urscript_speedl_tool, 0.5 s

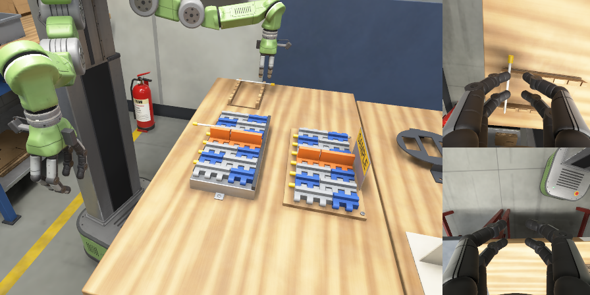R -329 462 518, 0 100 0, 24 0 97, 31, tips 19 -24 147, 18 24 147, -18 23 147, -18 -24 146. L 201 504 1263, -1 100 0, -13 0 -99, 19, tips 18 18 147, 18 -18 147, -18 -18 146, -18 17 147. Base. Camera 1434, 2 58 82, 100 -3 0

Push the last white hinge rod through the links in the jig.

speedl(in_tool([0.000, 0.001, 0.000, 0.00, 0.00, 0.00]), a=5) # right
rq_move(193) # right
set_thumb([0.000, 0.000, 0.000]) # right
set_index([0.000, 0.000, 0.000]) # right
set_middle([0.000, 0.000, 0.000]) # right
set_ring([0.000, 0.000, 0.000]) # right
speedl(in_tool([0.005, -0.020, 0.036, 0.00, 0.00, 0.16]), a=5) # left
rq_move(216) # left
set_thumb([0.000, 0.000, 0.000]) # left
set_index([0.000, 0.000, 0.000]) # left
set_middle([0.000, 0.000, 0.000]) # left
set_ring([0.000, 0.000, 0.000]) # left
set_base([0.000, 0.000, 0.000])
